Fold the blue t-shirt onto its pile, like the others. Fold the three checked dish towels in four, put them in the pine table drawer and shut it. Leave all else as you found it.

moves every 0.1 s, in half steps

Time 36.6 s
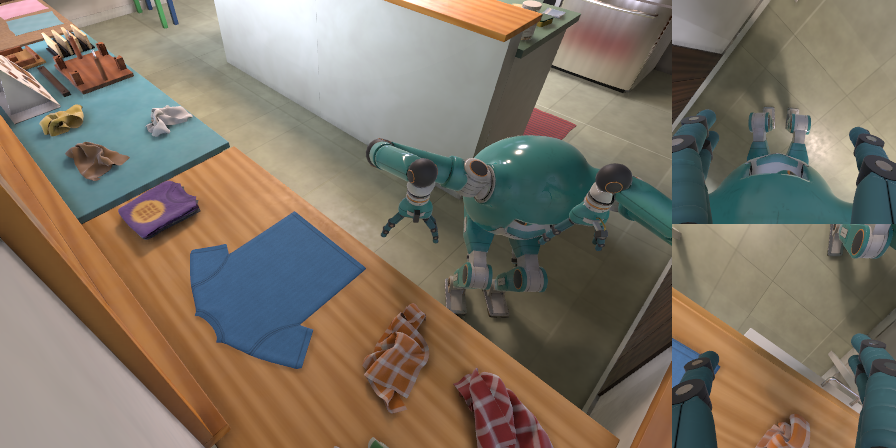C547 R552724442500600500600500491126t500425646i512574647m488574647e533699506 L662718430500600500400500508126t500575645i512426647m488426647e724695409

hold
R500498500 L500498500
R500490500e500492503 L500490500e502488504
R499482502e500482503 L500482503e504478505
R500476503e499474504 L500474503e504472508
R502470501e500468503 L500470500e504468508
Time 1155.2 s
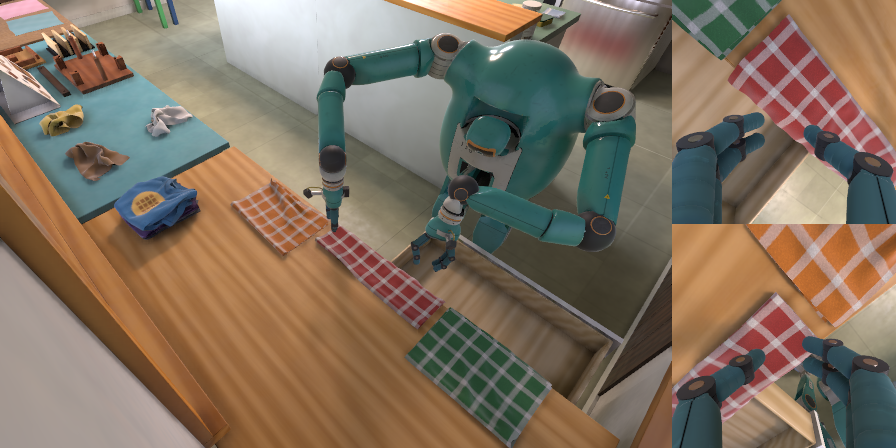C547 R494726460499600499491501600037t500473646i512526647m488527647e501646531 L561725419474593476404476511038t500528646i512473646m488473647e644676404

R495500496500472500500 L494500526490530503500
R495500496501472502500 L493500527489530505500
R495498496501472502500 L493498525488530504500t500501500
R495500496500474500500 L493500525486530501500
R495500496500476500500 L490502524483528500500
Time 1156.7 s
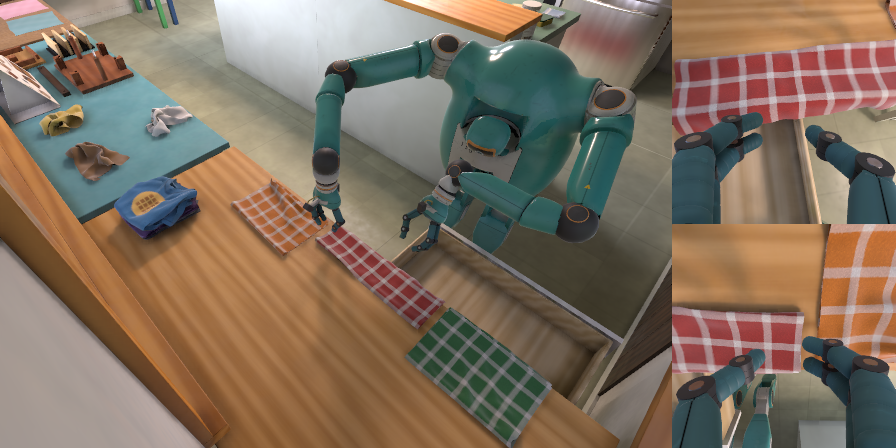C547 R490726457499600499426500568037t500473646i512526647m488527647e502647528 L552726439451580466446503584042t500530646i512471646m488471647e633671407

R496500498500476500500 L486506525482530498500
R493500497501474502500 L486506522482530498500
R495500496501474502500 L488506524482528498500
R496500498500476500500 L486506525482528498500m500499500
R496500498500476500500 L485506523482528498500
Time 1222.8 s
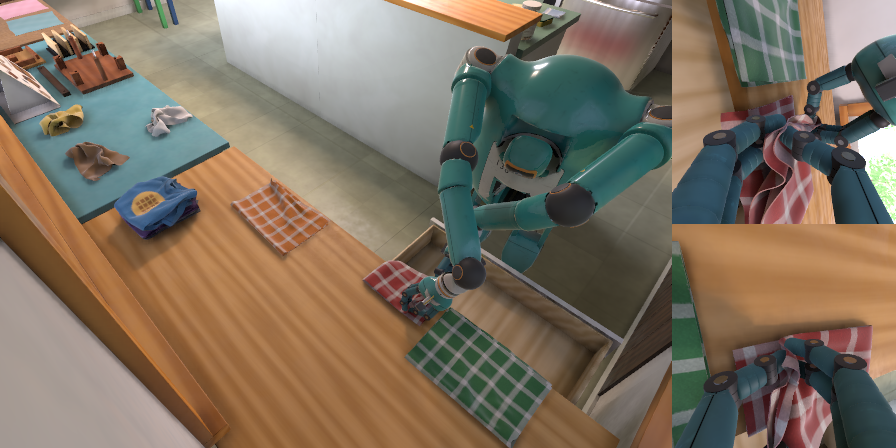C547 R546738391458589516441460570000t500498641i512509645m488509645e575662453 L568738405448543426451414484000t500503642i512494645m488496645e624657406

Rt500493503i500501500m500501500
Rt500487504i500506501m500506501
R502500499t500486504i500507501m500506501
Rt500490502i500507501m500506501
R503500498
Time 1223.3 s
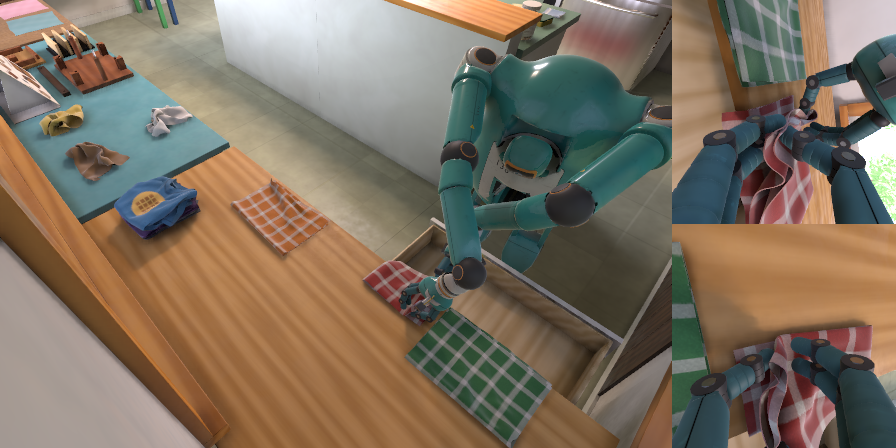C547 R546738391458589516441460570016t500483646i512515646m488515646e576662453 L568738405448543426451414484000t500503642i512494645m488496645e624657406

Rt500496500i500504500m500504500
R503500498501498502500
R503500498498498501500
R503500498495498496500 L502500499
R502498496490498493500i500501500m500501500
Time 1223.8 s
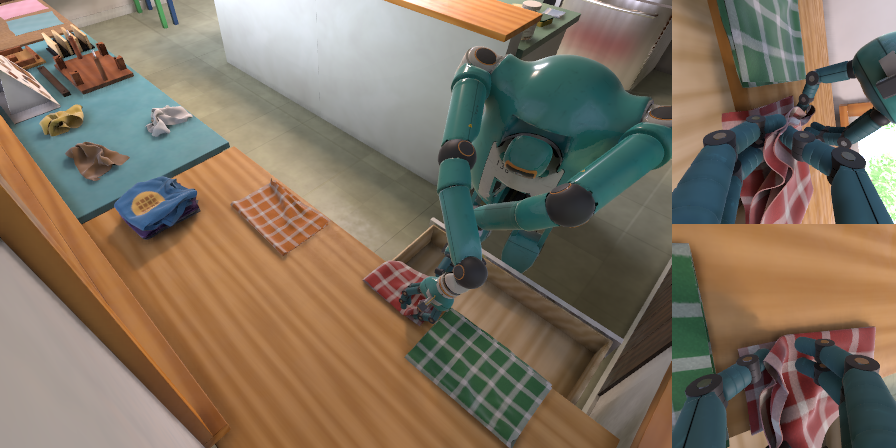C547 R546738390459590513439462570022t500480646i512519646m488519646e574661453 L568738405448543426451414484000t500503642i512494645m488496645e624657406

R507498493489498491500
R510498490489498491500
R513498491489498491500 L500500500
R512498489489500491500i500501500m500501500
R513498488489498491500
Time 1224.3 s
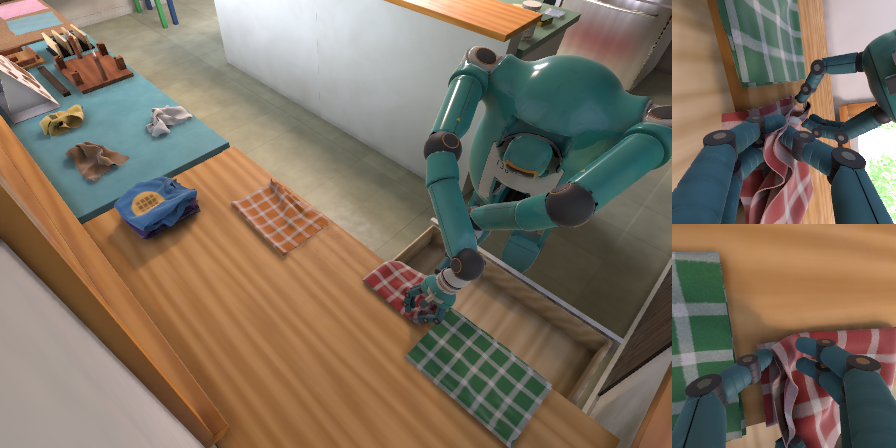C547 R549738387466594502436475572023t500480646i512520646m488519646e565658456 L568738405448543426451414484000t500503642i512494645m488496645e624657406

R513498488489498491500
R510498490489498491500
R510498493489498491500t500499500
R508494494490498493500
R508486494494500495500t500499500i500501500m500501500
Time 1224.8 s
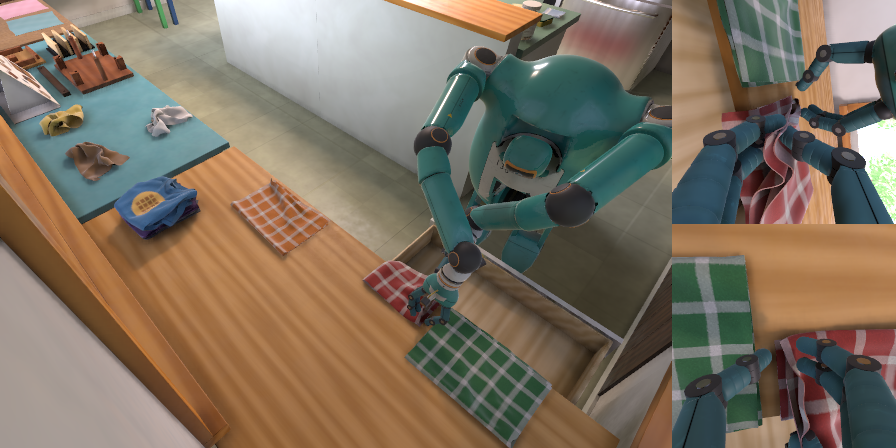C547 R552737385473596492433487573024t500479646i512520646m488520646e559656459 L568738405448543426451414484000t500503642i512494645m488496645e624657406

R508478494497500495500
R509474496497498495500t500499500
R506472498497498495500
R504470502497500495500t500499500i500501500m500501500
R501470504497500495500
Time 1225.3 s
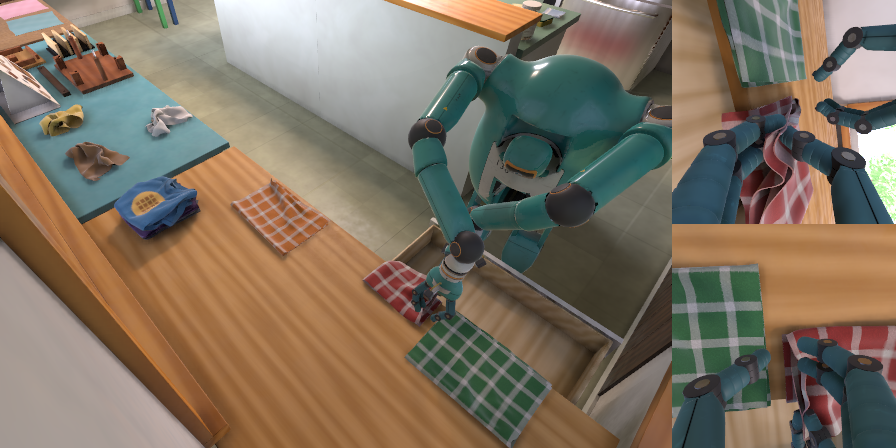C547 R554729385477597488432493573026t500478646i512521647m488521646e555652461 L568738405448543426451414484000t500503642i512494645m488496645e624657406

R495470511498500494500t500499500m500501500
R488470518500500493500
R482470523500500493500t500499500i500501500m500501500
R475470530500498493500
R472468537500498493500t500499500i500501500m500501500
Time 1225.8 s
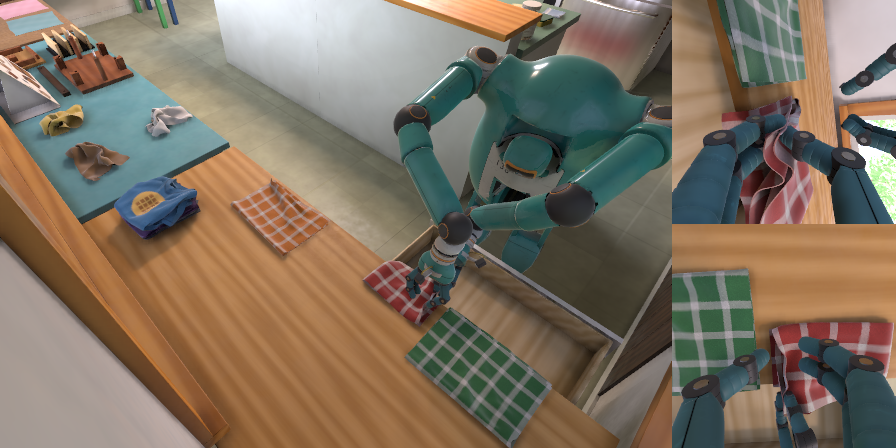C547 R550721391483598487431498572029t500477646i512522647m488522647e546646467 L568738405448543426451414484000t500503642i512494645m488496645e624657406

R468466541501500494500
R466468542501500494500
R477480526
R493494510
R500500500502500499500
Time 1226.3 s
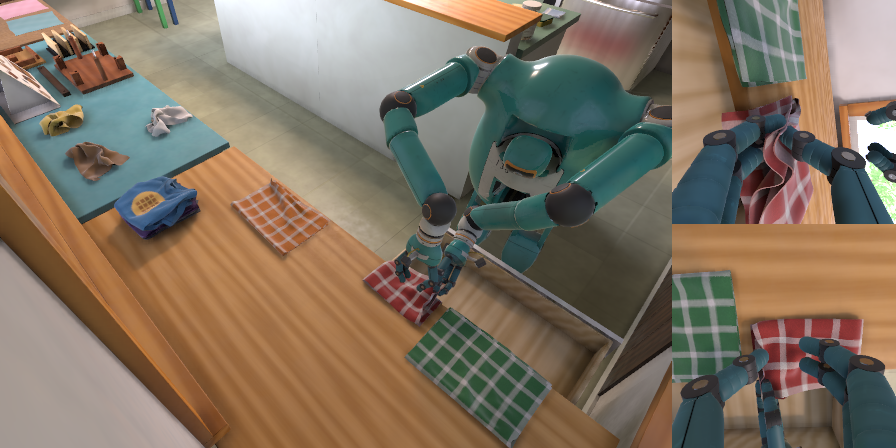C547 R545716398487598487431500572030t500476646i512523647m488523647e537642476 L568738405448543426451414484000t500503642i512494645m488496645e624657406

hold
hold
hold
hold
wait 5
L500498500501498502500t500482489i500517492m500516491
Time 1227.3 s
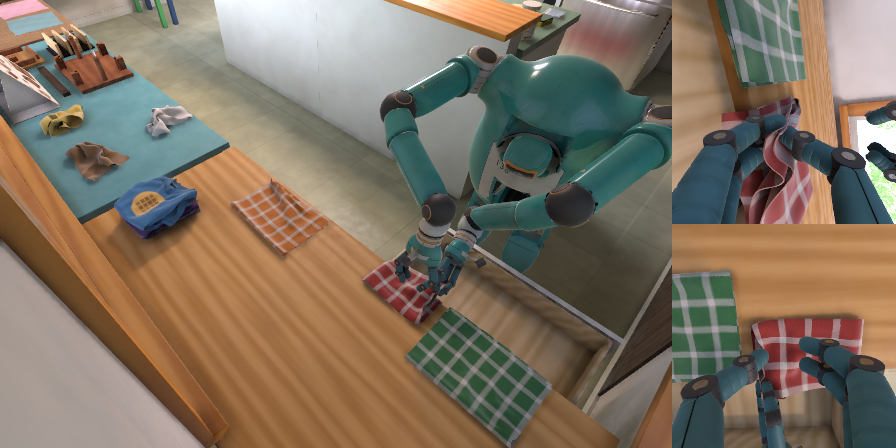C547 R545716398487598488431500572030t500476646i512523647m488523647e538642476 L568738405448543426451414484000t500503642i512494645m488496645e624657406

L500498500503496505500t500493496i500508496m500507496
L500498500505496507500t500505502i500498500m500496500
L502498499505496507500t500511504i500493502m500491502
L502498499503496505500t500513504i500491502m500490501
L502498499505496504500t500511503m500491501
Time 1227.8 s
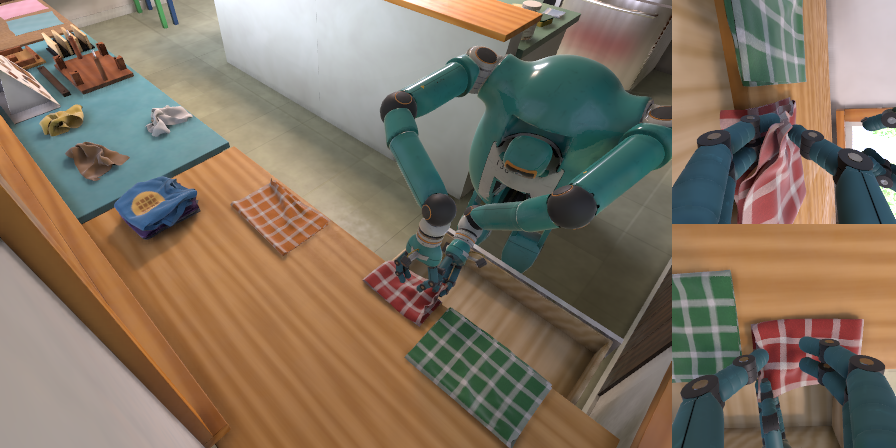C547 R545716398487598488431500572030t500476646i512523647m488523647e538642476 L568737405449543426457412479011t500514645i512486646m488487646e625657405

L502498499505496504500t500506501i500495501
L502500499503496505500t500504500i500496500m500496500
L502500499503496505500m500497500
L502500496503498505500t500502500i500497500
L505500497502498503500
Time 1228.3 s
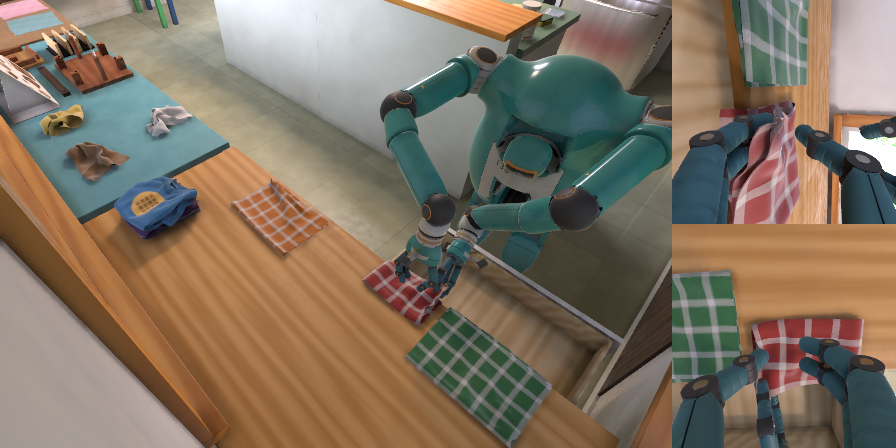C547 R545716398487598488431500572030t500476646i512523647m488523647e538642476 L569737404449544426461412474021t500520646i512481647m488481647e626658403

L509500496t500501500m500499500
L513500493
L516500491t500501500i500499500m500499500
L520500490
L523500494t500501500i500499500m500499500
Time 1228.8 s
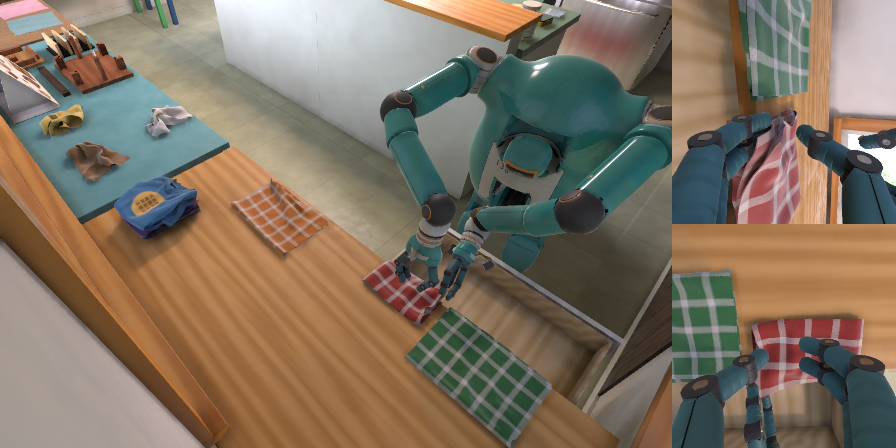C547 R545716398487598488431500572030t500476646i512523647m488523647e538642476 L573737402449544426461411474024t500521646i512480647m488480647e628657401

L522502496i500499500m500499500
L520502498t500502500i500498500m500498500
L521500502i500499500m500499500
L525498507i500499500m500499500
L529496513m500499500e497496500
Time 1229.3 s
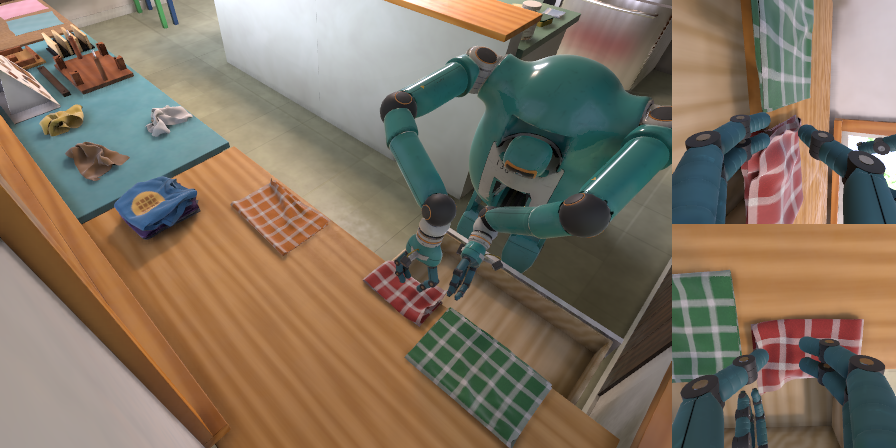C547 R545716398487598488431500572030t500476646i512523647m488523647e538642476 L579737403449544426461412474027t500523646i512478647m488478647e629657399

L532496517t500501500i500498500e490490507
L530496521m500499500e490494510
L528496522t500503500i500497500m500497500e495500506
L526498526504500502500
L519498530507500507500t500503500i500497500m500497500
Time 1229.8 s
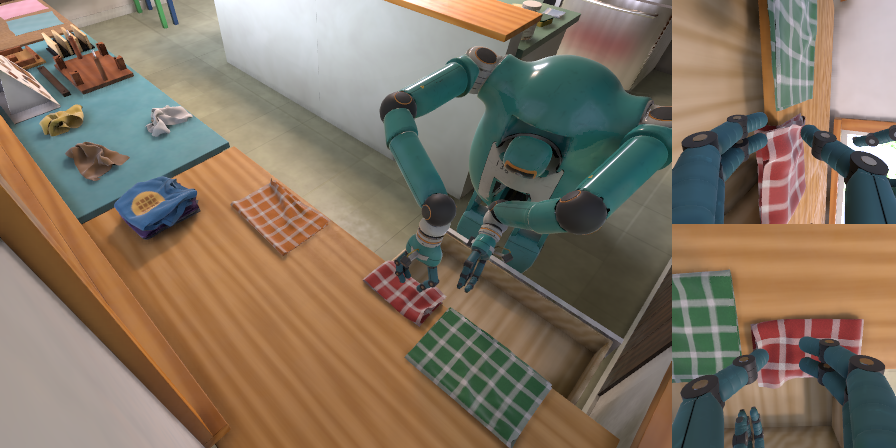C547 R545716398487598488431500572030t500476646i512523647m488523647e537642476 L587736409448545427463411472033t500526646i512475647m488475647e628657400

L513496535509500506500e490500514
L509496543509500506500t500503500i500497500m500497500e478492528
L502496548507500507500e478498528
L499498547507502507500
L499498530505500504500
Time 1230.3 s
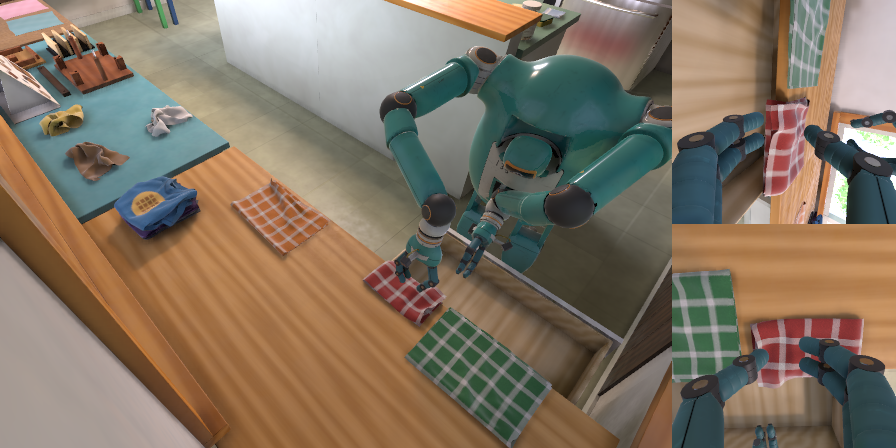C547 R545716398487598488431500572030t500476646i512523647m488523647e537642476 L588735421445547431468412466039t500529646i512472647m488472647e624657406

hold
hold
hold
R497500502499504498500 L487506507501504502500t500503500i500497500m500496500
R495498506499506498500 L474510511501506502500m500497500
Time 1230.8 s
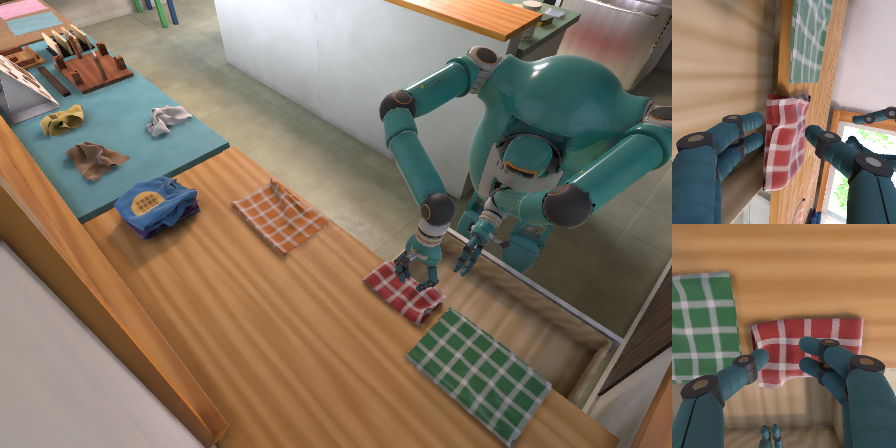C547 R544716398487598488432500574030t500476646i512523647m488523647e537642476 L586735422444547432468412465042t500530646i512471647m488471647e624658406

R493496510499506498500 L472512513500508500500t500506500i500494500m500494500
R491496511498506497500 L471512511500508500500t500503500i500497500m500497500
R489496513498506497500 L473512510501508502500t500507500i500493500m500493500
R490496514498506497500 L471512508501506502500t500503500i500497500m500497500
R489496515498506497500 L472512505501506502500t500507500i500493500m500493500
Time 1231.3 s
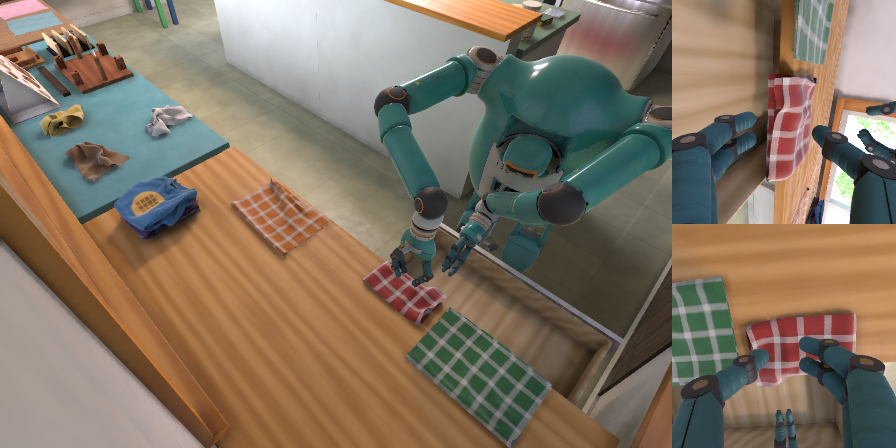C547 R542714401489598486436504577030t500476646i512523647m488523647e534641480 L578739425439547436467412467056t500537646i512464647m488464647e622660409

R487498517499506498500 L472512505501508502500t500503500i500497500m500497500
R487498519499508498500 L474512504500508500500t500507500i500492500m500492500
R487496519498508497500 L475512503500508500500t500503500i500496500m500497500
R485496520498506497500 L476512500501508502500t500508500i500492500m500492500
R486496522498506497500 L474512499500506503500t500504500i500496500m500496500e496498508
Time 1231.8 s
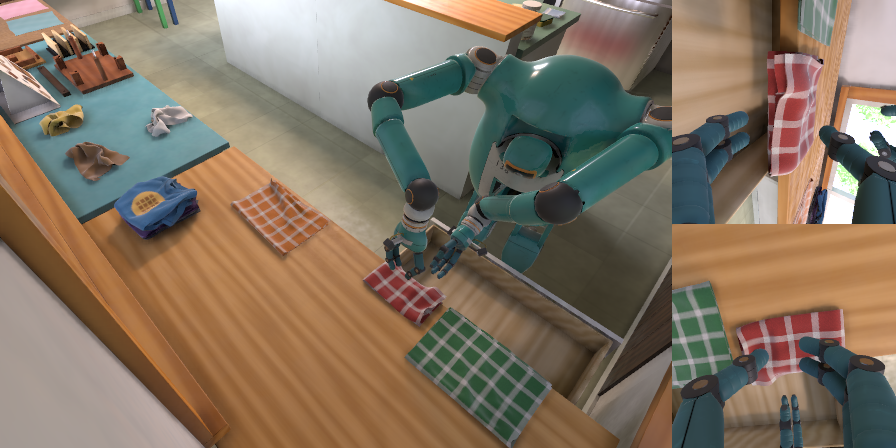C547 R538714407490598485442507581030t500476646i512523647m488523647e530641486 L571742425435546440466411469073t500546646i512456647m488456647e621661411

R486496522499506498500 L476512497500506503500t500508499i500492499m500492499
R485496523499508498500 L476510497501508502500t500504499i500496499m500496499
R484498526497514495500 L477514495t500505500i500494500m500494500
R485496530495518493500 L477514492i500497500m500497500
R482496537497520492500 L475516493t500504500i500496500m500496500
